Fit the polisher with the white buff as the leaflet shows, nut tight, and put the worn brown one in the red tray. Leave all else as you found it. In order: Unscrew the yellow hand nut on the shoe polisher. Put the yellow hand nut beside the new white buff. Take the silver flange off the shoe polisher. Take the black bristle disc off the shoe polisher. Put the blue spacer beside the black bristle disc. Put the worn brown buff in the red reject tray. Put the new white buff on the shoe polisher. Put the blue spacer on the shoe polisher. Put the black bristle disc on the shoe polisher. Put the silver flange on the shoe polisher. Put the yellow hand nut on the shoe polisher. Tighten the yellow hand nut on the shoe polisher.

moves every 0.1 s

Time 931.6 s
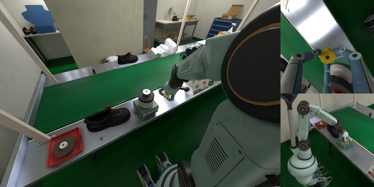C545 R544616362499592539438530427037t500474646i524514646m478513646e538511266

R481465495514487497500t500511496i485492494m513492494
R477468495512488498500t500512496i483491493m515491493
R473471495510488498500
R469475495506487498500i484490493
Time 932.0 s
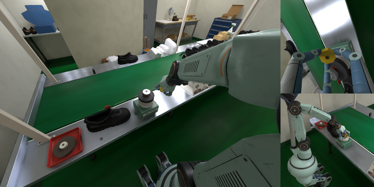C545 R534602360494584554454546424036t500474646i524514646m478513646e539510249

R466479494501487498500t500513495i483490492m516490492
R463482494495487497500t500514495i482489492m517490492
R462486495491486496500t500515494i481489491m518490491
R466497496488486495500
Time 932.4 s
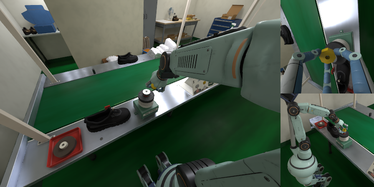C545 R519594358488587549472544415036t500475646i524514646m478513646e542510248

R472507497487487495500t500514494
R483512499487487494500
R493512500489488493500
R498508500493492495500
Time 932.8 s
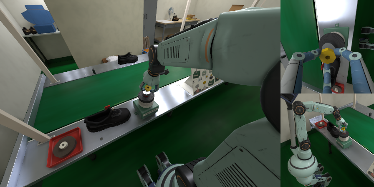C545 R511598356490595530493529405036t500475646i524514646m478513646e540510259

hold
hold
hold
R499504500
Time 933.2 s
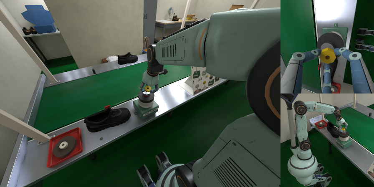C545 R511599356491596527496527404036t500475646i524514646m478513646e540511261

R498507501
R497506504
R497503507499500500500
R498502506493500498500
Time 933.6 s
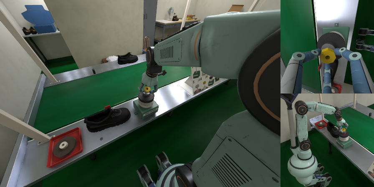C545 R510601358491596527496527404036t500475646i524514646m478513646e539511263

R499503504485500495500
R498503504482500494500
R498503504483500494500
R499501502489500496500
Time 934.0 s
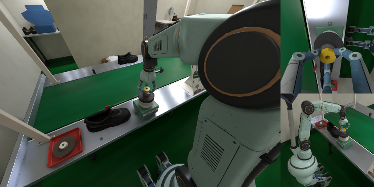C545 R510602359499600504497504400036t500475646i524514646m478513646e535514277

hold
R500500499
Ri481488490
hold
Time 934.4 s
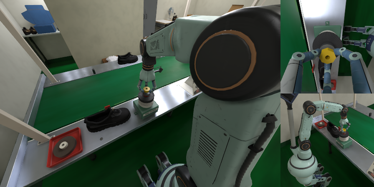C545 R510602359500600500497500400036t500474646i524513646m478513646e534515279

R500502500
R501503501
R501503501500503500500
R500502501500507500500
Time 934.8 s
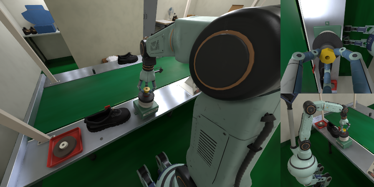C545 R510603359500600501494501400036t500474646i524513646m478513646e534515280

R500501501499516500500
R501501501499526500500
R501502501500537500500
R501501501500547500500
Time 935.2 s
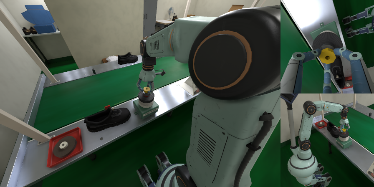C545 R510603359500600500451500413036t500475646i524513646m478513646e534515280

R501501501500552501500
R501502501500553501500
R501501501499553500500
R501501501499553500500
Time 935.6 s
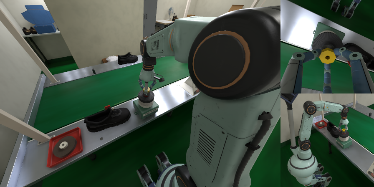C545 R510603360500600500404500472036t500475646i524513646m479513646e534515280

R501501501500553500500
R501501500500552500500i481489491m516489492
R501501500499552501500
R501501500499552501500
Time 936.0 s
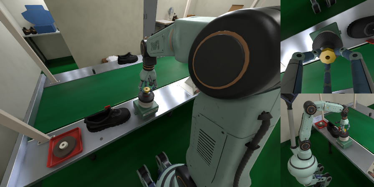C545 R511603360500600500412500548036t500475646i524513646m479513646e534516280

R501501500500553500500
R501501500500553500500
R501501500500552500500
R500501500500552500500
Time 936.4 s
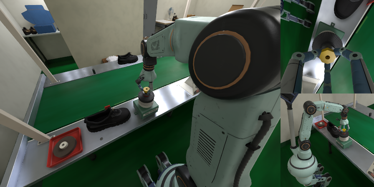C545 R511603359501600500472500596036t500474646i524513646m479513646e534515280

R500501500500553501500
R500501500500552501500
R500501500499552500500
R500501500499552500500
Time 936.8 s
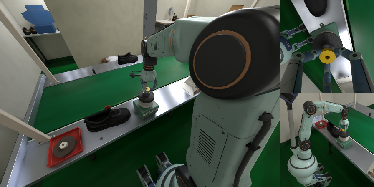C545 R511603359500600499548501588036t500474646i524513646m479512646e534515280

R500501500500553500500
R500501500500552500500
R499501500500552500500
R499501500500552500500
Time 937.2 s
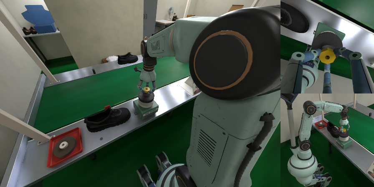C545 R511603359500600499596500528036t500474646i524513646m478512646e534515280

R499501500500553500500
R499501501500552500500
R499501501500552500500
R500501501500552500500
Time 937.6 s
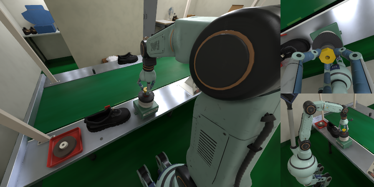C545 R510603359500600500588500452036t500474646i524513646m478512646e534515280

R500501501500552501500
R500501501500548501500
R500501501499531500500
hold
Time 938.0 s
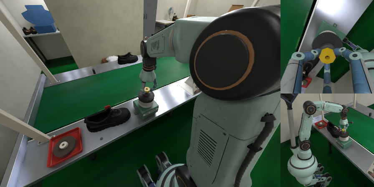C545 R510603359500600500549500413036t500474646i524513645m478512646e534515280

R500501501500502500500
hold
hold
R501501501500498500500t500511496i486492494m513492495
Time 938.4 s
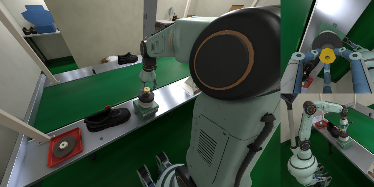C545 R510603359500600500548500412036t500474646i524513645m478512646e534515280

R501501501500496500500t500504499i495497499m504497499
R500501501500489500500t500499500i501500500m499500500
R500501501500479500500t500497500i503501500m498502500
R500501500500463500500t500495500i505501500m497503500
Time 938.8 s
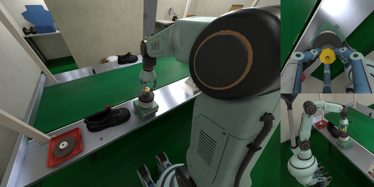C545 R510603359500600500567500426041t500472646i525515646m475513646e534515280

R500500500501451500500t500493500i507502500m495504500
R500500500501447500500i506503500
R500500500501446499500i502502500
R500500500500446499500
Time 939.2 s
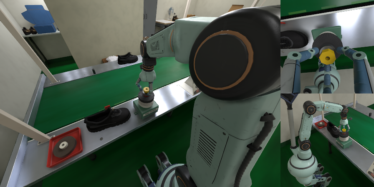C545 R510603359500600500600500496053t500466646i531518646m471517647e534515280

R500499500500446500500
R501500500500446500500
R501500500501446500500
R500500500501447500500
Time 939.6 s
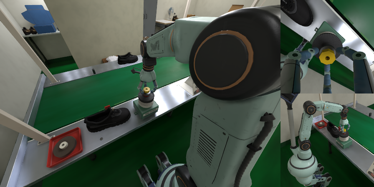C545 R510603359500600500572500570053t500466646i530518646m471517647e534515280

R500499500500447500500
R500500500500446500500
R500500501500446500500
R500500500501446500500
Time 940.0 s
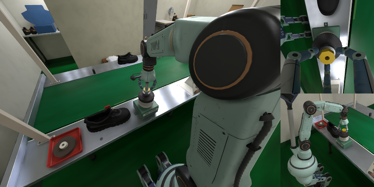C545 R510603359500600500499500600053t500466646i530518646m471517647e534515280

R500500500501446500500
R500500500500447499500
R500500500500447499500
R500500500501446500500
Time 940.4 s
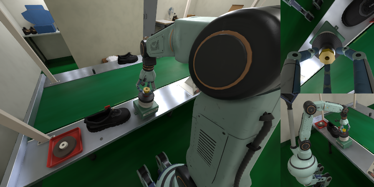C545 R510603359500600500427500569053t500466646i530518646m471517647e534515280

R500500500501446500500
R500500500500446499500
R500500500500446499500
R500500500501446500500
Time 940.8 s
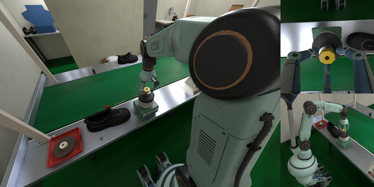C545 R510603359500600500400500494053t500466646i530518646m471517647e534515280

R501499500501446500500
R501499500500447500500
R500500501500447500500
R500501501501446500500
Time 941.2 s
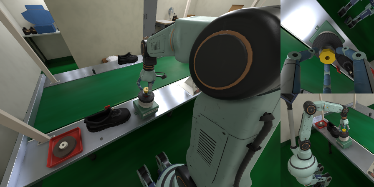C545 R511603359500600500428500431053t500466646i530518646m471517647e534515280

R500500500501446500500
R500499499501446499500
R500500500501450499500
R500500500500468500500
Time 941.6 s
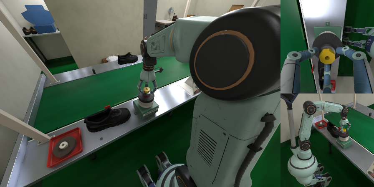C545 R511603359500600500504500400053t500466646i530518646m471517647e534515280

R500500500
hold
hold
Rt500504500i497498500m504498500
R500500500500502500500
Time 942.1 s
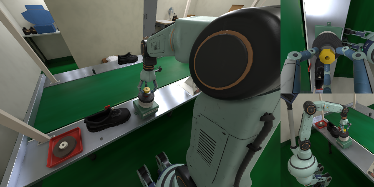C545 R510603359500600500508500400050t500467646i529517646m472516647e534515280

R500500500500505500500t500504500m504498500
R500500500500509500500t500504500i497498500m504498500
R500500500500519500500t500504500m504498500
R500500500500529500500t500504500i497498500m504498500
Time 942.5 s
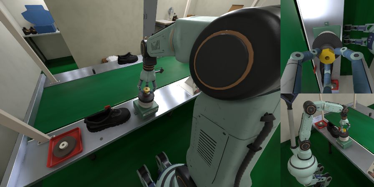C545 R510603359500600500486500401041t500472646i526515646m476515647e534515280

R500500500500540500500t500504501i497498501m500499500
R500501500499548500500t500499501i497498501
R500501500499552500500t500499500i497498501
R500501500499553500500i495497500
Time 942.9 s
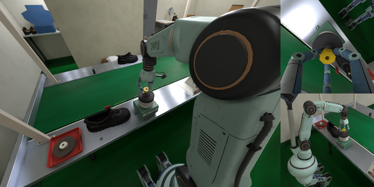C545 R510603359500600500424500435041t500472647i524513647m475514647e534515280

R500500500500553500500t500509497i493497497m508495497
R500500501500553500500t500514495i485493493m515491494
R500500501500553500500t500518493i479490489m520488490
R500499501500553501500t500516494
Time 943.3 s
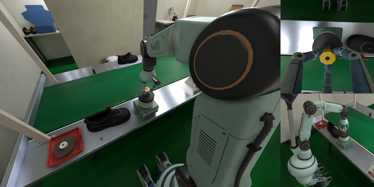C545 R511603359501600500400501508036t500475646i524511647m478514646e534515280

R499499501500553501500i479491490
R499499501499552500500
R499499501499553500500
R500499501500553501500
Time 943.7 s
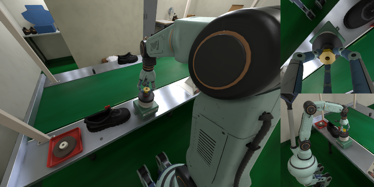C545 R510603359501600499436501577036t500475646i524511647m478514646e534515280

R500499501500553501500
R500499501500552500500i478493490
R500499502500553500500
R500499502500553501500
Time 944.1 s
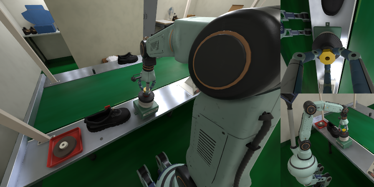C545 R510603359501600499499501600036t500475646i524511647m478514646e534515280

R501499501500553501500
R501499501500553500500
R501499501500553500500
R501499501500553500500
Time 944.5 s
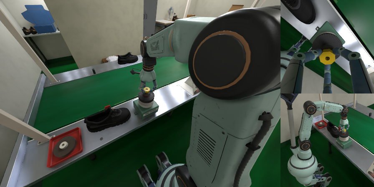C545 R510603359500600499577500563036t500475646i524511647m477514646e534515280

R501499501500553500500
R501499501500553500500
R501499500500553500500
R501499500500553500500
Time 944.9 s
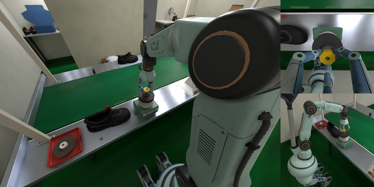C545 R510603359500600499599500489036t500475646i524511646m477514646e534515280

R501499500500553500500
R501499500500553500500
R501499499500553500500
R501499499500549500500
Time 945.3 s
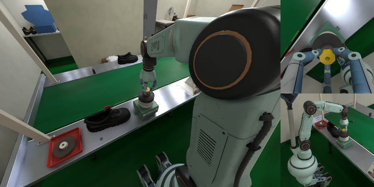C545 R510604359500600500563500422036t500475646i523511646m477514646e534515280

R500499499500531500500
R500499499500512500500
hold
hold
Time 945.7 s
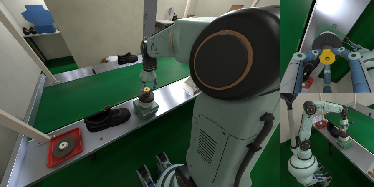C545 R510604359500600500546500411036t500475646i523511646m477514646e534515280

R500499499500498500500t500512496i484495494m515491494
R500499499500496500500t500504498i494498498m505497498
R500499499500489500500t500499500i501500500m499501500
R500499499500478500500t500497500i503501500m498502500
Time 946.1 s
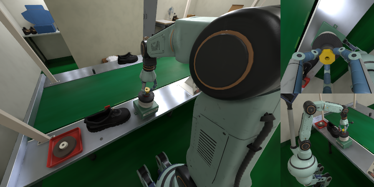C545 R510603359500600500557500418039t500473647i525512647m475514646e534515280

R500499500500464500500t500496500i504502500m496503500
R500500500500452499500t500492500i506505500m493504500
R500500500500447499500t500492499m495502500
R500500500501446500500t500495500i503503500m498501500
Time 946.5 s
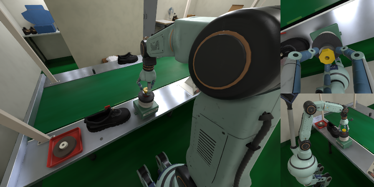C545 R510603359500600500594500465052t500466647i529516647m470517647e534515280

R500500500501446500500t500499500
R500500500500446500500i500501500
R500500500500447500500t500501500
R500500500500447500500
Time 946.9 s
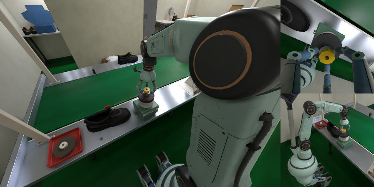C545 R510603359500600500590500544053t500465647i530517647m470517647e534515280

R500500500501446500500
R500500500501446500500
R500500500500446500500
R500500500500446499500
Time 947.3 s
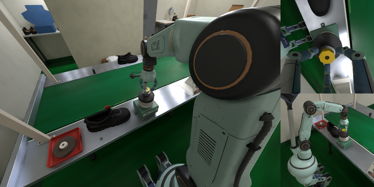C545 R510603359500600500520500598053t500465647i530517647m470517647e534515280

R500500500500446499500
R500500500500447500500
R500500500501446500500
R500500500501446500500
